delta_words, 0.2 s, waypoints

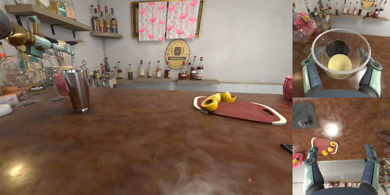R 132 -240 253, 0 100 0, -99 0 13, 83, tips 0 -50 96, 0 49 97. L -283 -4 411, 9 32 94, 100 0 -9, 61, tips 0 36 96, 0 -36 97. Camera 236, 0 35 94, 100 0 0

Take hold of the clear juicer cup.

R right 0 tipaway 0 L left 59 down 1 away 28 ccw 5 close 14t500479498i500533494
